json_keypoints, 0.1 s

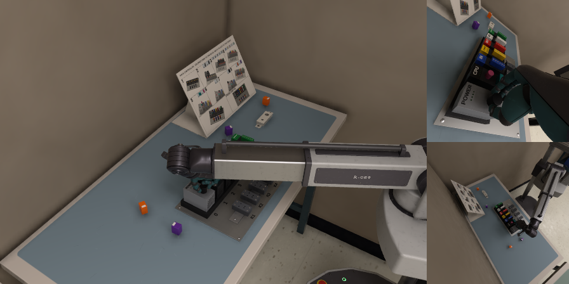R 704 33 114, 2 1 -100, -56 -83 -2, 20, tips 14 29 121, 24 64 122, 6 65 122, -8 29 65, -17 31 56. Base. Camera 448 968 1142, 18 -74 -65, -97 -24 1
{"arm": {"points": [701.4, 31.9, 234.4, 714.8, 49.4, 114.8, 692.8, 16.3, 114.1], "thumb": [13.6, 29.5, 121.3], "index": [24.2, 63.6, 122.5], "middle": [6.1, 64.8, 122.0], "ring": [-7.7, 29.1, 64.7], "little": [-17.1, 31.4, 56.3]}, "base": [0.0, 0.0, 0.000]}

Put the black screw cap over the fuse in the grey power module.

{"arm": {"points": [701.1, 32.1, 233.2, 714.5, 50.1, 113.6, 692.5, 15.9, 112.9], "thumb": [13.6, 28.5, 121.3], "index": [24.2, 64.6, 122.5], "middle": [6.1, 65.8, 122.0], "ring": [-7.8, 29.2, 63.1], "little": [-16.2, 30.9, 57.1]}}
